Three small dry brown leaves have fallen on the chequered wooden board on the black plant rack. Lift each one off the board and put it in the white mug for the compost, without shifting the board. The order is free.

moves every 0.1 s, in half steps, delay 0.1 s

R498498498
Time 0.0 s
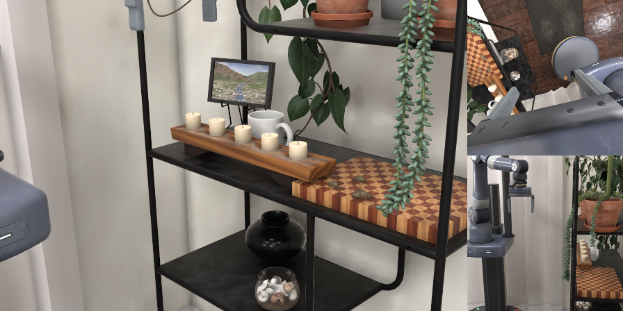C518 R485522460500600500428500431110e402446449

R498502498
R498514498e500514500
R498528498e500530500
R498540498e500540500
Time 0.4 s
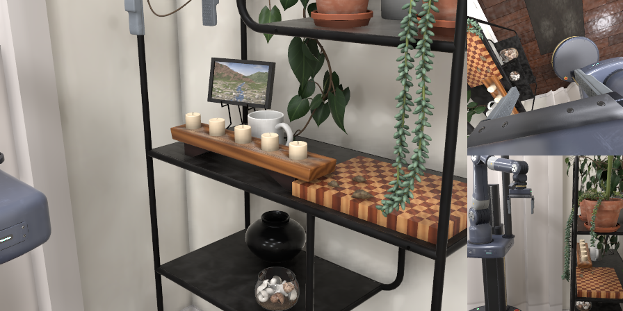C518 R485526460500600500428500431110e402449449

R500548498e502542500
R500548498e502542500
R498544498e500542500
R498542498e500542500
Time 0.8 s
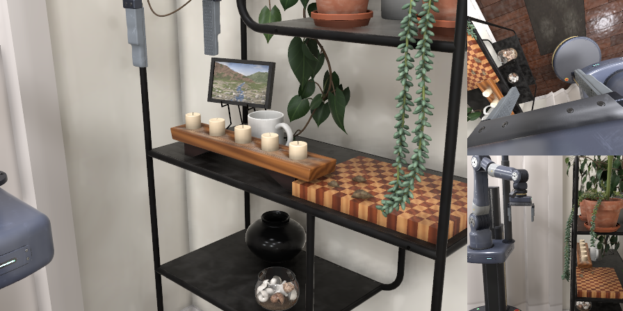C518 R485535460500600500428500431110e402456449

R498540500e500542500
R498538500e498542500
R498538498e498542500
R498540498e500542500
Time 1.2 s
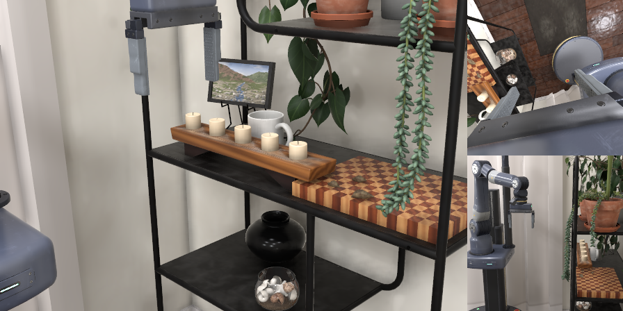C518 R485544460500600500428500431110e402465449

R498540498e500540500
R498538498e500540500
R500530498e498540500
R500518498e498532498
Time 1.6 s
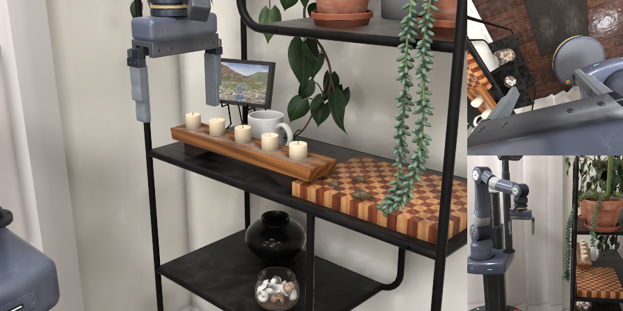C518 R485553460500600500428500431110e402474449

hold
R498500498
hold
hold
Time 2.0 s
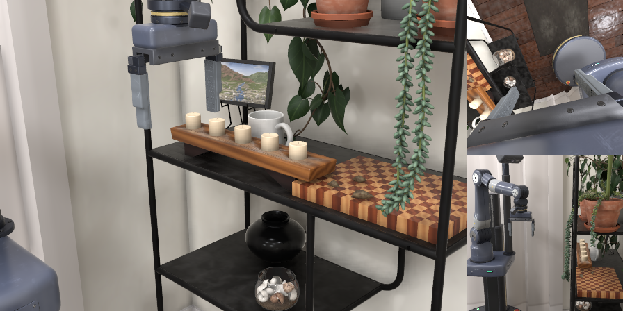C518 R485554460500600500428500431110e401478449

hold
R509506506497496496460
R522514516495490495460
R534522527492484491460
R544530536492480489460
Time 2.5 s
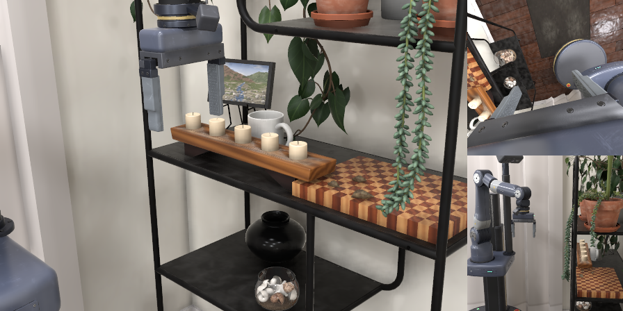C518 R488556463503600497431500427096e403478450

R556536541489476486460
R565540548488472484460
R571542555490470482460
R574546558490468482468
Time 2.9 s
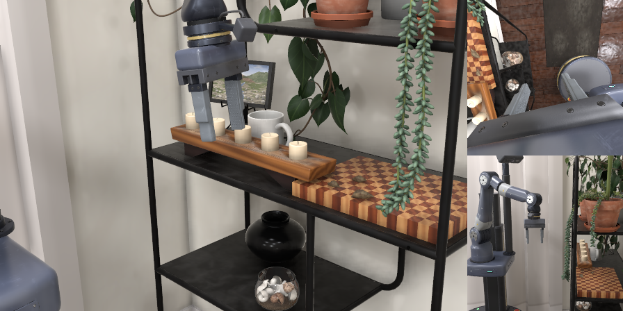C518 R501565473514599490447499415060e413481454

R576548560492468481500
R578548561494468479500
R578546561494468479500
R578544561494468479500
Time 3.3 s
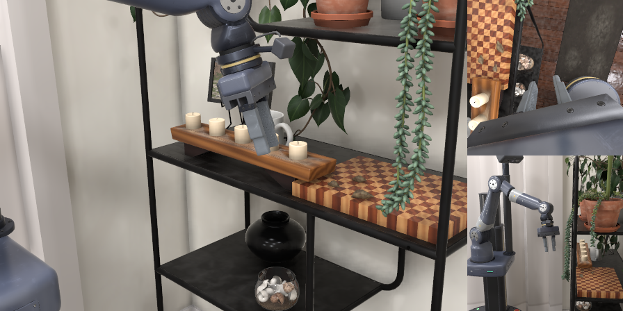C518 R518576486530595489468499405032e425486462

R579544563496468480500
R581542563498468480500
R579540563500468480500
R576538562502468479500
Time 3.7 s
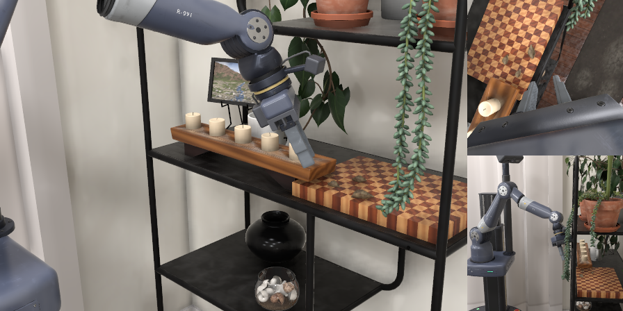C518 R538587502547588497495499400032e440498471

R572534558502468479500
R565530556502470481500
R557524549503474485500
R547518541501478487500
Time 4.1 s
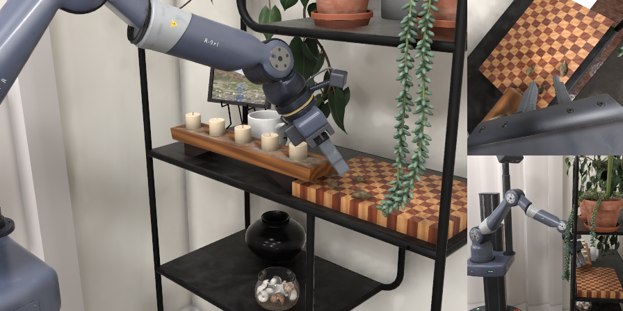C518 R552594514557582509517499401032e449508476

R535510529502484491500
R520506518503490495500
R509500506502496498500
hold
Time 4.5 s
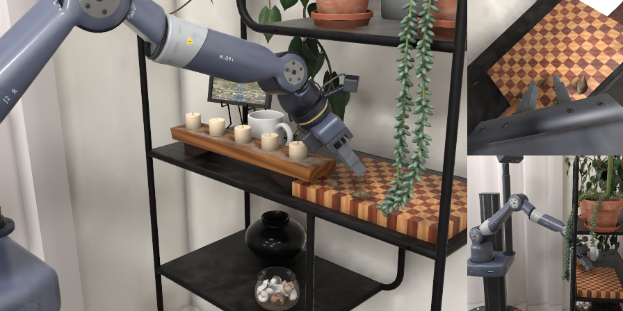C518 R557596519559579514525499403032e452512477

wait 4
R498498498
hold
hold
R503506504
R509514506
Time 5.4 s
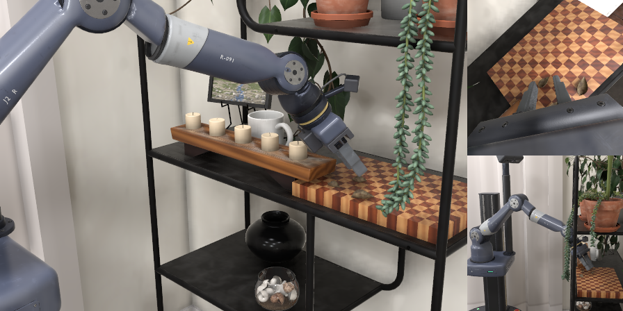C518 R558596519559579514525499403032e452512477

R512518508
R511516506
R509510502
R504506501
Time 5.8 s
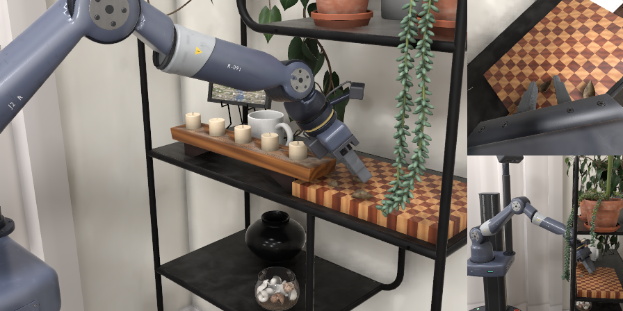C518 R560600521559579514525499403032e455516479

R502502500
hold
hold
R498498498502500500497
R498498498502500500496
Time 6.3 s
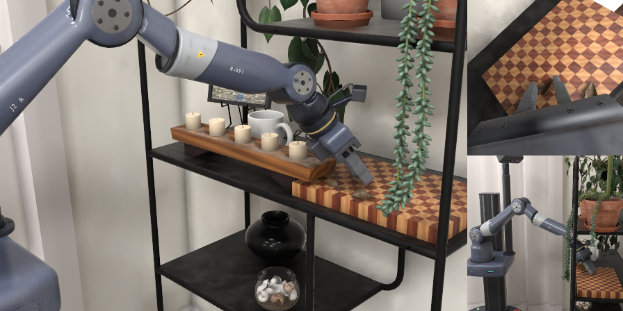C518 R561601521559579514525499403032e456518479

hold
R498498500500500500497
hold
R498498498500500500497
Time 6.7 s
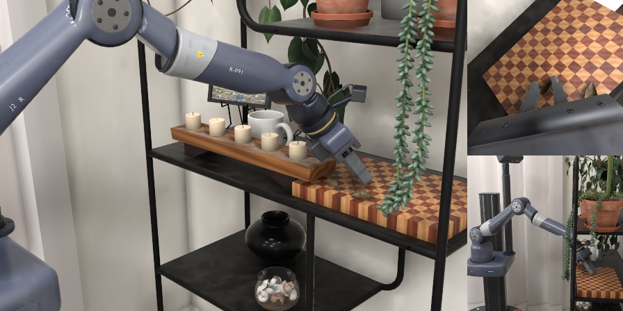C518 R561601521559579515525500403025e456517479

hold
R500498498500500498497
hold
R498498500500500500497
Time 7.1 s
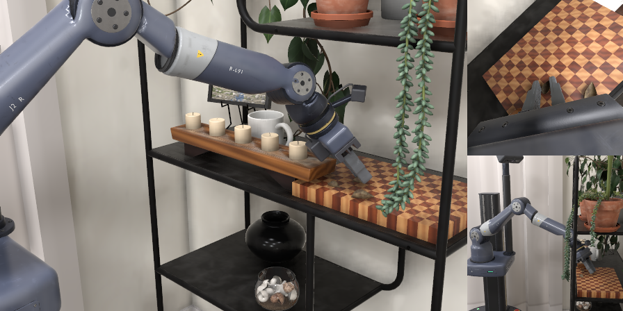C518 R561601520560579515525500403019e456517479

hold
R498500500500500500497
hold
R498500498
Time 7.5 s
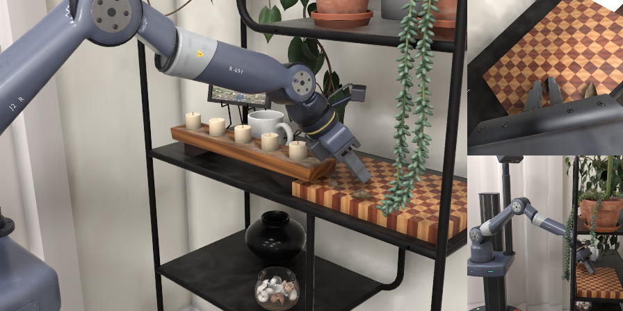C518 R561600521560579515525499403015e456517479

hold
hold
R500500498500500500496
R500500498500500500509
R498498500500500500497
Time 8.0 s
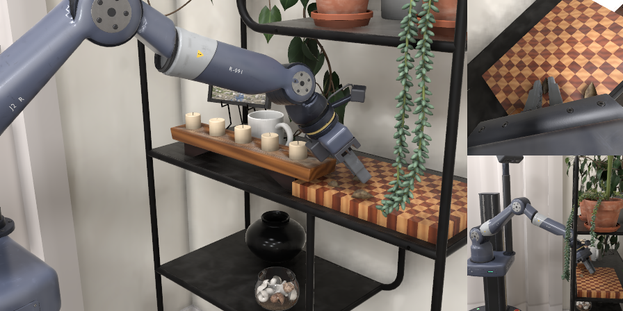C518 R561601520560579515525499403014e456517479

R498496500500500500509
R498496500500500500509
R500498498
R500498498500500500509
R498498498500500500509
